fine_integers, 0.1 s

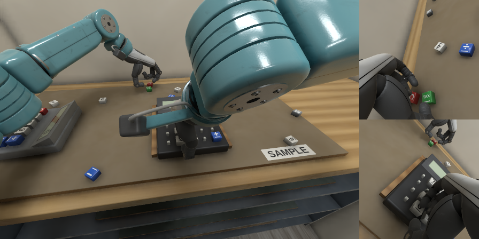R 459 -9 907, -7 0 -100, 98 19 -7, 13, tips 17 27 106, 18 66 105, 7 44 73. L 763 120 894, 0 0 -100, -67 75 0, 21, tips 17 -22 107, 17 -72 108, 6 -44 74. Base. Head 0 40. Camera 263 0 1142, 77 0 -64, 0 -100 0
45867,-864,90684,-19590,-23840,754,1301,1739,2702,10623,1762,6641,10540,670,4365,7265,76277,11981,89409,11199,-29344,-62,2119,1704,-2185,10658,1688,-7243,10762,647,-4366,7408,0,0,0,-1,6999

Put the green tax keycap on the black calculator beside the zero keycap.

45604,-921,89857,-19501,-23828,1037,1362,1727,2694,10619,1730,6716,10794,670,4373,7339,76276,11981,88509,11194,-29339,-64,2150,1703,-2201,10733,1639,-7284,10823,571,-4369,7393,-7,3,1,-15,7006
